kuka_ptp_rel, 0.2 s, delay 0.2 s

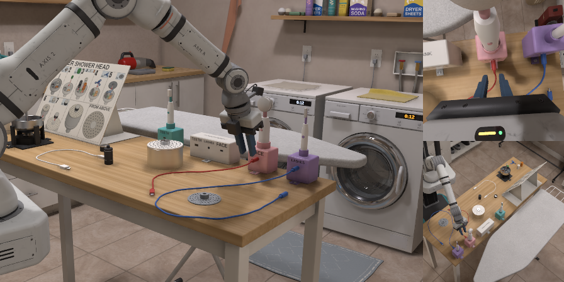R joints 7 41 86 12 33 -27, 745 -63 77, 36 7 -93, 19 -98 0, 24. Torso joints 489. Base. Camera -149 -1018 434, 61 76 -25, 78 -62 2

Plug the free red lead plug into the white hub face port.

PTP_REL {A1 -1.73, A2 -3.18, A3 5.83, A4 -10.34, A5 -2.84, A6 21.60}
